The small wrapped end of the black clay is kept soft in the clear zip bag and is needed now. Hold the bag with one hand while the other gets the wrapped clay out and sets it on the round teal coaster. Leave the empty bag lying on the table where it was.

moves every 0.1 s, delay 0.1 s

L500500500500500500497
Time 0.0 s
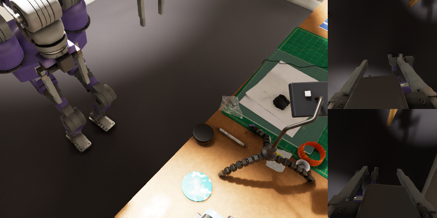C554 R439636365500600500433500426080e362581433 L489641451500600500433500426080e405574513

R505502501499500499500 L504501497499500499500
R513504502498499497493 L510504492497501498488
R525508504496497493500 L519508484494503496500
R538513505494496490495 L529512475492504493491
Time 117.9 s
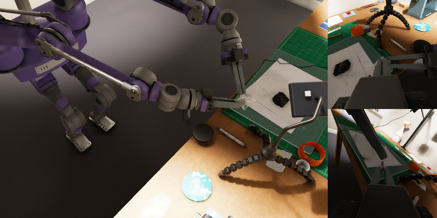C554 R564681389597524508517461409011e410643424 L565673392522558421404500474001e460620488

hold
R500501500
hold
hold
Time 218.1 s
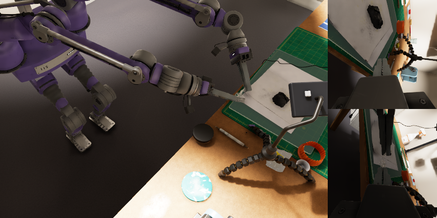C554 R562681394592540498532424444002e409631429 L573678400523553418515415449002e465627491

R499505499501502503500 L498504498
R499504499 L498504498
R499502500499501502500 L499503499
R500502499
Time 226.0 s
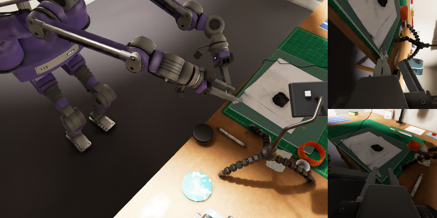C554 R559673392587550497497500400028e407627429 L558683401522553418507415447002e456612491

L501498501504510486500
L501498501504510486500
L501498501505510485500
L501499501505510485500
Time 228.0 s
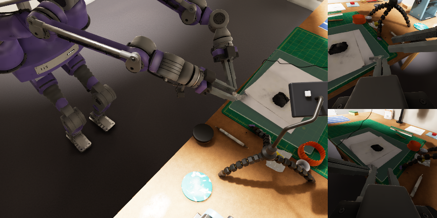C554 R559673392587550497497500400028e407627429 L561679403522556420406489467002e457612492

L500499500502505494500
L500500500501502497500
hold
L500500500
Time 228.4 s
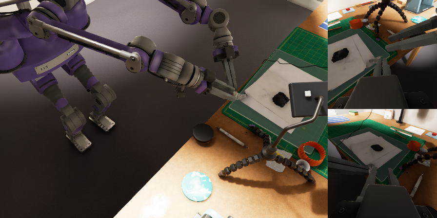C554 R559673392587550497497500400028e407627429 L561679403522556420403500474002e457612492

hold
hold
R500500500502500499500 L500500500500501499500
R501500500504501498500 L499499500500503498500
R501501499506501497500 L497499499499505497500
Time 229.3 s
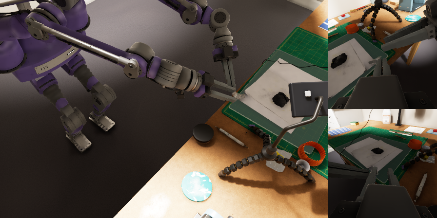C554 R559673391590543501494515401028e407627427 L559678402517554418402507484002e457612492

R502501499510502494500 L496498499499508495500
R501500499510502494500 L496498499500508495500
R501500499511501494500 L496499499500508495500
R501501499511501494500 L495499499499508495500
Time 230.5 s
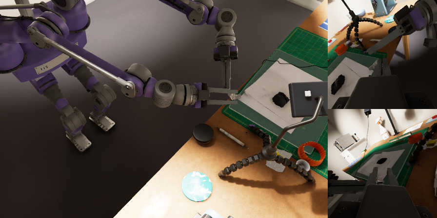C554 R561674390599515508497560420022e408633424 L554677401499550413406530518002e461618493

R501501500505501497500 L498500500500503498500
R500500499 L499500500500502499500
hold
hold
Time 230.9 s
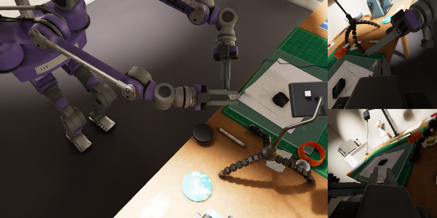C554 R561674390599511507498565424022e408635424 L553676401497550414408532522002e461619493

hold
L500500500500501499500
L499501500500502497500
L499501499499503494500
L498501499499505492500
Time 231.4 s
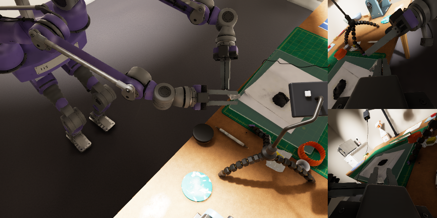C554 R561674390599511507498565424022e408635424 L553677401497550414410536524002e461619493

L498502499500506491500
L498502500500506491500
L498502500500506491500
L498502499499506491500
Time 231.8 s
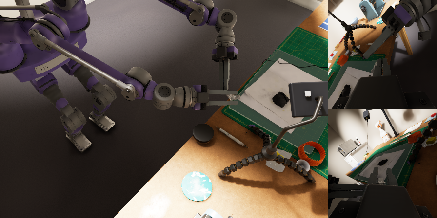C554 R561674390599511507498565424022e408635424 L552677401496550414417547531002e461619492

L497502499499506490500
L497501499500506490500
L498501499500506491500
L498502499499507491500
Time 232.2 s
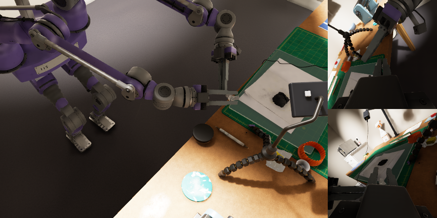C554 R561674390599511507498565424022e408635424 L551678400496550414428559538002e461618492

L498502500499506491500
L498501500500505491500
L498501500500504493500
L499501499500503496500
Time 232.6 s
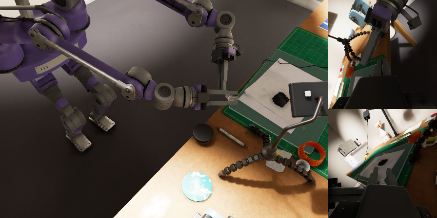C554 R561674390599511507498565424022e408635424 L550679400495550414440568543002e461618492

hold
hold
hold
R500500501498500501500 L500500499
R501499502495499502503 L500500497
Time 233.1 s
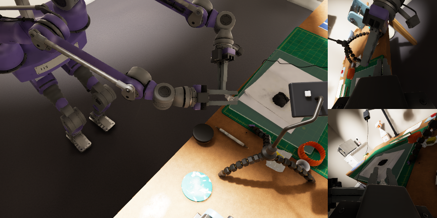C554 R561674390599511507498565424022e408635424 L550679400494550414442569544002e461618492

R501498503491499502500 L501501495
R501497503488499503500 L501501493
R501497503486498504500 L501501492
R501497503486498505500 L501502493
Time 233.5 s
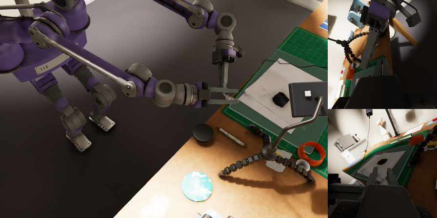C554 R561673391599515507497555416025e408633424 L550679398494550414442569544002e461620491

R501497503486499505500 L502504496
R501498503487499505500 L502505498
R501500502489499505503 L502506500
R501502502492499505500 L501508501
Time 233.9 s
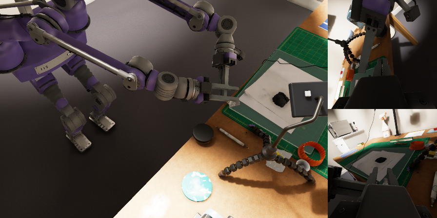C554 R562672392597524505496536407025e408630426 L551681396494550414442569544002e462622490

R501503501493499505500 L501508502
R501504501493499505500 L501507502
R501504501494500505500 L501505502
R501503501494500505500 L501503501
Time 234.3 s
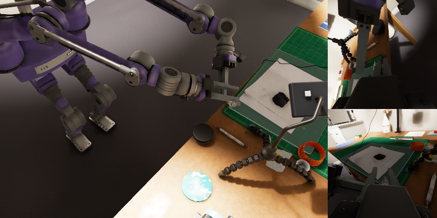C554 R562673393595532503496524403028e408630427 L551684396494550414442569544002e463624490

R501503501494500505500
R500504500495500505500
R500503500496499504500
R500501501497499502500
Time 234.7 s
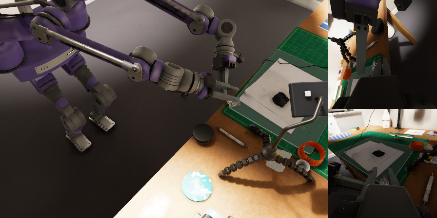C554 R562675393592539500494515401028e409631428 L552685397494550414442569544002e463624490

R500500501499500501500
hold
hold
hold
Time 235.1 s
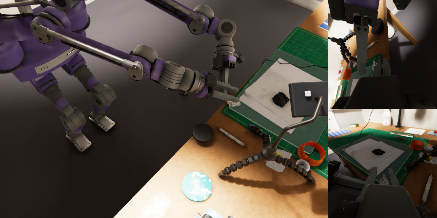C554 R562675393591541500494513401028e409631428 L552685397494550414442569544002e463624490

L500501501
L501501502
L502500504
L502500506
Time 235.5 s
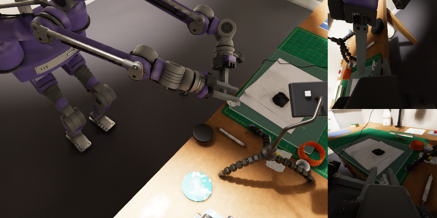C554 R562675393591541500494513401028e409631428 L552685397494550414442569544002e463624490

L502501506
L502501506
L503501506
L503501507
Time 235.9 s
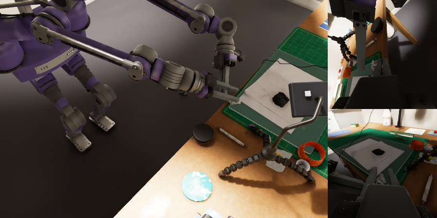C554 R562675393591541500494513401028e409631428 L553685399495550414442569544002e464624491

L503501507
L503501506
L502500504
L501500503
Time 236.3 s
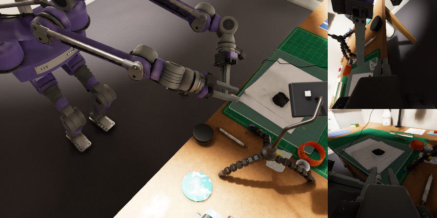C554 R562675393591541500494513401028e409631428 L554685402494550414442569544002e464625492

hold
hold
hold
hold
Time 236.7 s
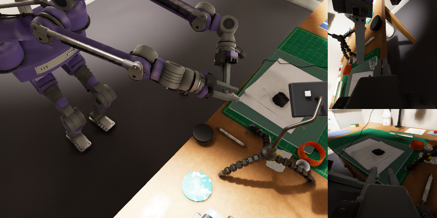C554 R562675393591541500494513401028e409631428 L554685403494550414442569544002e465624493

R501500500499500500500
R502501501499501500494
R503501503498502499500
R503501504497502499493
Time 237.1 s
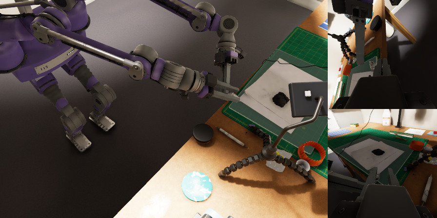C554 R563675393591541499494512401024e409632428 L554685403494550414442569544002e465624493

R503501503496502499500
R504502503496502499494
R504502504497503499500
R504501504497503499497
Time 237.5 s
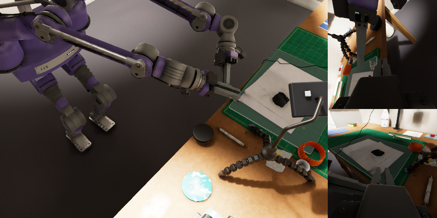C554 R564676394592539495491507401011e410631430 L554685403494550414442569544002e465624493

R504501504496502499500
R504502503496502499500
R503503503497502499500
R502504503498502499500
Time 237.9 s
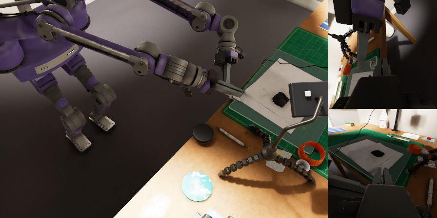C554 R566676396592537489488502401005e411632432 L554685403494550414442569544002e465624493

R501506502499502500500
R501507500500501501504
R500507500500501501504
R499506500500501501504
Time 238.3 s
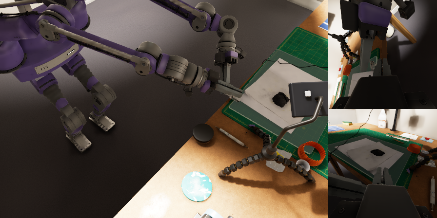C554 R567679397592537486485500401005e411633433 L554685403494550414442569544002e465624493

R499506500500501501504
R499506500500500501504
R499506500
R499506500500500501495
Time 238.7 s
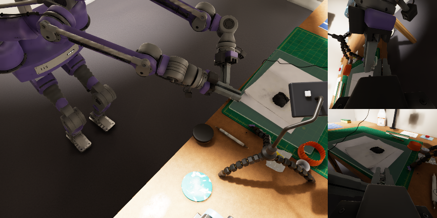C554 R566681397591538485484500401010e412634433 L554685403494550414442569544002e465624493

R499505499500500501495
R498505499
R498503498
R498502497501501500506
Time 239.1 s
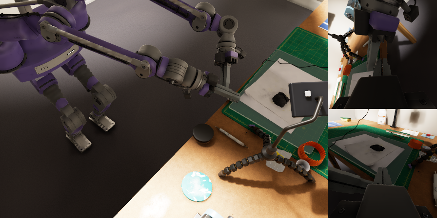C554 R566683397591539485484500401001e412634433 L554685403494550414442569544002e465624493

R498501496
R498501495500501501500
R498501496
R499501498
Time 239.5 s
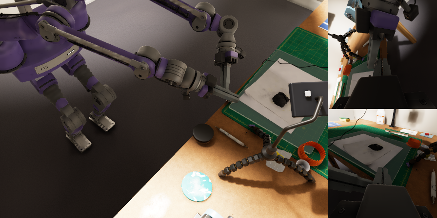C554 R565684395591539485483500401002e411633433 L554685403494550414442569544002e465624493

hold
hold
hold
hold
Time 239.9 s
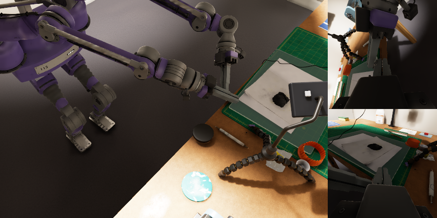C554 R565684395591539484483500401002e411633432 L554685403494550414442569544002e465624493

L499501501
R501501500500500500500 L498501502
R502501500 L498501503
L498501503
R502501500500500499500 L498501503
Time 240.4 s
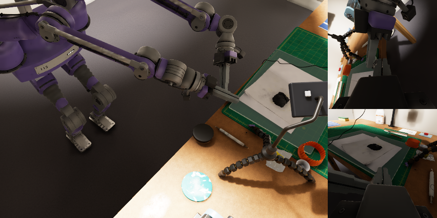C554 R565684395591539484483500401002e411633432 L553686404495550414442569544002e464623493

L498501504
R501501500 L498501504
R502501500 L497501504
L497501503
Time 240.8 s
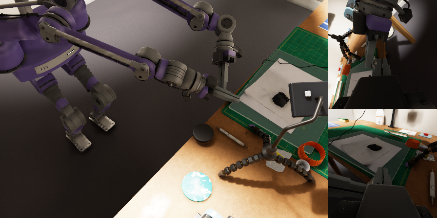C554 R565684395591538484483500401002e411634432 L553686405495550414442569544002e464622494

R501500500 L498501503
R501500500 L498501503
L498500503
L499500502
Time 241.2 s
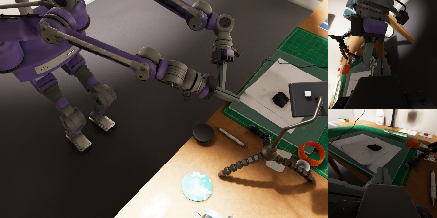C554 R566684395591538484483500401002e412635432 L552686407495550414442569544002e463620494

hold
hold
hold
hold
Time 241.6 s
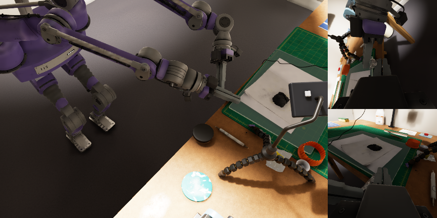C554 R566684395591538484483500401002e412635432 L551686407494550414442569544002e463620494

hold
hold
hold
hold
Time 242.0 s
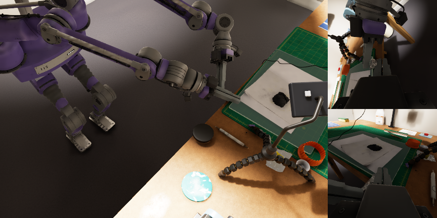C554 R566684395591538484483500401002e412635432 L551686407494550414442569544002e463620494

R499498500500501500505
R499496502500501502511
R499496505501502505500
R499496507501503507518
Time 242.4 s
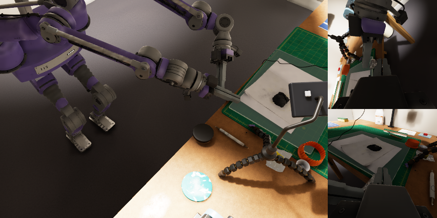C554 R566683395591538483482500402002e412634433 L551686407494550414442569544002e463620494

R499499508501503507500
R499502508502503507500
R499504505501502505500
R500506502500501503500
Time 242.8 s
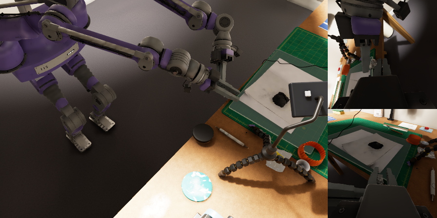C554 R565683398585549481478500402020e412634435 L551686407494550414442569544002e463620494

R500506501501501502500
hold
R500501500
hold
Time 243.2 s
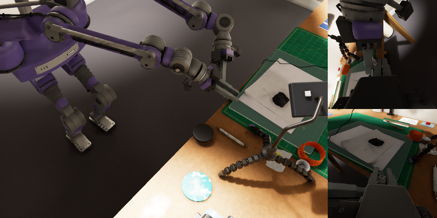C554 R565685399583551480476500403020e413636436 L551686407494550414442569544002e463620494

hold
hold
R500501500500500501497
R500501500500499501500
